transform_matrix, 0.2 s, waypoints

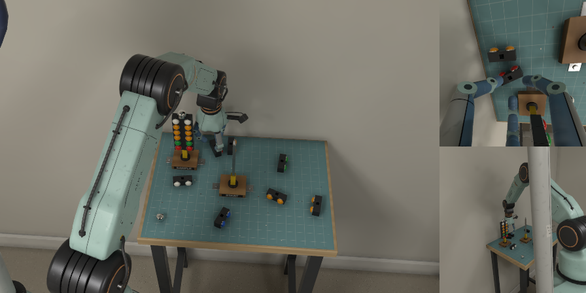R 578 28 61, 11 0 -99, -96 25 -10, 39, tips 0 -28 147, 24 14 147, -24 14 146. Base. Camera -310 -398 1149, 60 27 -75, 42 -91 0
matrix: -0.246 -0.964 0.106 0.578 -0.969 0.247 0.004 0.028 -0.030 -0.102 -0.994 0.061; gripper: 0.039; thumb: 0.000 -0.028 0.147; index: 0.024 0.014 0.147; middle: -0.024 0.014 0.146
base: 0.000 0.000 0.000

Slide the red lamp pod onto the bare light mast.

matrix: -0.252 -0.953 0.169 0.577 -0.967 0.256 0.003 0.016 -0.046 -0.163 -0.986 0.043; gripper: 0.040; middle: -0.024 0.014 0.147
